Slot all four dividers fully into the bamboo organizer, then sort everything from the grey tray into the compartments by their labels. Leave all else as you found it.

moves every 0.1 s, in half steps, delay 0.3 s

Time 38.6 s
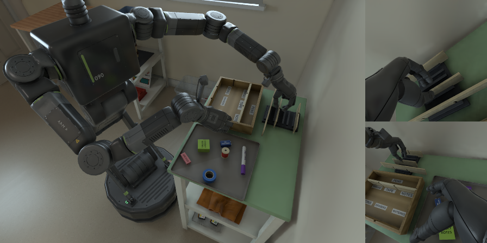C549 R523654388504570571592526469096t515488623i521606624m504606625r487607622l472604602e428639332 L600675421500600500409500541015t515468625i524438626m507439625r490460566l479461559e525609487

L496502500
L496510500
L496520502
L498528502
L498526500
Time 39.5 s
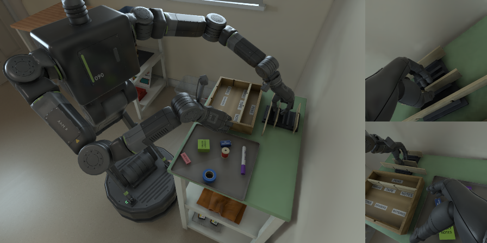C549 R523654389504570571592526469096t515488623i521606624m504606625r487607622l472604602e428639332 L600681421500600500409500541015t515468625i524438626m507439625r490460566l479461559e525612486

hold
Lt501491499i497507498m498504500
hold
Li498506498
Lt500496499i499506498m499504499
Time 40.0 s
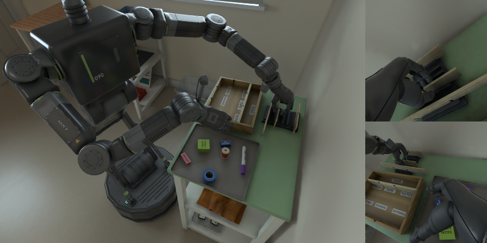C549 R523654389504570571592526469096t515488623i521606624m504606625r487607622l472604602e428639332 L600682421500600500409500541014t515468625i524438626m507439625r490460566l479461559e525612485

Lt500495499i499506498m499503500
Lt500492498i499506498
Lt500490497i499506498m500504500
Lt501488496i500507497
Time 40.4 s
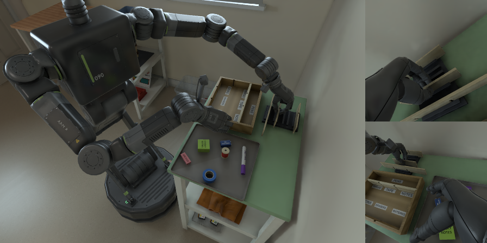C549 R523654389504570571592526469096t515488623i521606624m504606625r487607622l472604602e428639332 L600682421500600500409500541002t516461624i521445624m504444625r490460566l479461559e525612485

Lt501487496m500505499
Lm501506497
hold
hold
L498490500e502492500
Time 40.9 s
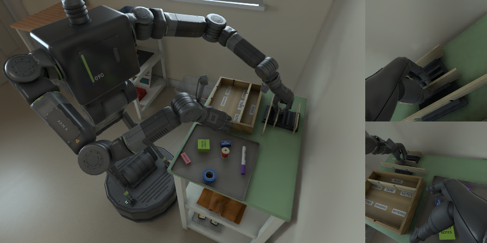C549 R523654389504570571592526469096t515488623i521606624m504606625r487607622l472604602e428639332 L600682421500600500409500541000t515460624i521445624m504445627r490460566l479461559e525612485

L498482500e502488502
L498470500
L496458500
L496448500
